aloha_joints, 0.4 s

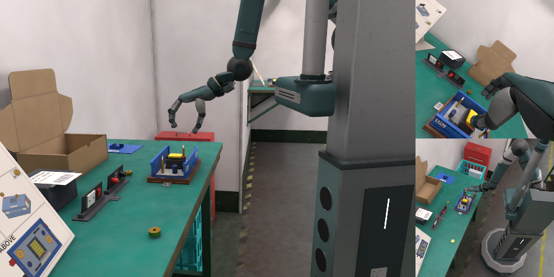R joints -78 33 137 -41 9, 140 473 155, -3 27 -96, 31 92 25, 50, tips 15 14 124, 21 79 125, 4 79 125. Torso joints 719. Base. Camera -835 557 376, 95 -15 -26, -16 -99 -1
[-1.362, 0.572, 2.389, -0.723, 0.148, 0.52, 0.015, 0.014, 0.124, 0.021, 0.079, 0.125, 0.004, 0.079, 0.125, 0.719, 0.000, 0.000, 0.000]

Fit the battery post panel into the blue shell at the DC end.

[-1.365, 0.572, 2.389, -0.722, 0.150, 0.52, 0.015, 0.014, 0.124, 0.021, 0.079, 0.125, 0.004, 0.079, 0.125, 0.719, 0.114, 0.011, 0.193]
